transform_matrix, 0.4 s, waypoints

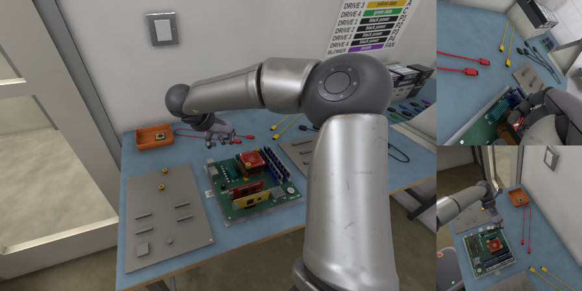R 489 -261 91, -1 0 -100, -9 -100 0, 13, tips 14 21 90, 14 58 92, 5 36 62, -8 34 56. Base. Head -30 42. Camera 123 -43 475, 64 -37 -67, -50 -87 0
matrix: 0.996 -0.087 -0.006 0.489 -0.087 -0.996 -0.004 -0.261 -0.006 0.004 -1.000 0.091; gripper: 0.013; thumb: 0.014 0.021 0.090; index: 0.014 0.058 0.092; middle: 0.005 0.036 0.062; ring: -0.008 0.034 0.056
base: 0.000 0.000 0.000
head: -0.525 0.732

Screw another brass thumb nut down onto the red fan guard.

matrix: 0.651 0.759 -0.001 0.528 0.759 -0.651 -0.001 -0.167 -0.001 0.000 -1.000 0.089; index: 0.014 0.058 0.091
head: -0.527 0.732
